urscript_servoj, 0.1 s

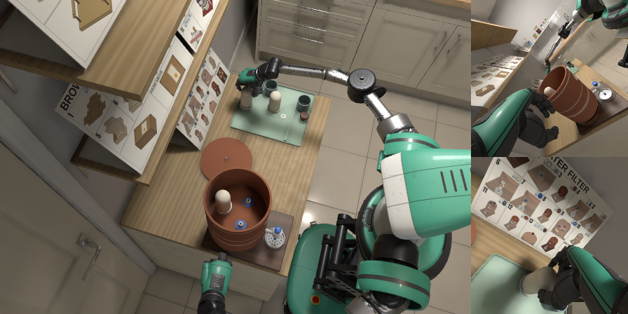R joints 87 58 -97 56 88 -41 9, 632 -494 108, -1 -1 -100, 99 -14 0, 28, tips 15 16 124, 15 75 125, 7 43 69, -10 40 61, -21 39 55. L joints 70 56 -25 81 114 -100 -60, 485 298 388, 19 -25 -95, -4 97 -26, 24, tips 15 -27 124, 23 -67 125, 6 -66 125, -10 -40 66, -22 -40 59. Torso joints 313. Base. Camera 382 484 1556, 13 -42 -90, -96 -29 0
servoj([1.5180, 1.0054, -1.6888, 0.9752, 1.5365, -0.7241, 0.1557]) # right
rq_move(181) # right
set_thumb([0.015, 0.016, 0.124]) # right
set_index([0.015, 0.075, 0.125]) # right
set_middle([0.007, 0.043, 0.069]) # right
set_ring([-0.010, 0.040, 0.061]) # right
set_little([-0.021, 0.039, 0.055]) # right
servoj([1.2189, 0.9782, -0.4447, 1.4072, 1.9878, -1.7463, -1.0423]) # left
rq_move(191) # left
set_thumb([0.015, -0.027, 0.124]) # left
set_index([0.023, -0.067, 0.125]) # left
set_middle([0.006, -0.066, 0.125]) # left
set_ring([-0.010, -0.040, 0.066]) # left
set_little([-0.022, -0.040, 0.059]) # left
set_torso([0.313])
set_base([0.000, 0.000, 0.0000])

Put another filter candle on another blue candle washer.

servoj([1.6069, 1.0391, -1.6825, 1.0323, 1.5142, -0.8146, 0.1759]) # right
rq_move(221) # right
set_thumb([0.016, 0.041, 0.119]) # right
set_index([0.018, 0.051, 0.119]) # right
set_middle([0.007, 0.043, 0.066]) # right
set_ring([-0.010, 0.040, 0.058]) # right
set_little([-0.020, 0.039, 0.054]) # right
servoj([1.2164, 0.9805, -0.4429, 1.4097, 1.9898, -1.7458, -1.0422]) # left
rq_move(192) # left
set_thumb([0.015, -0.028, 0.124]) # left
set_little([-0.021, -0.040, 0.059]) # left
set_base([0.000, 0.000, -0.0001])
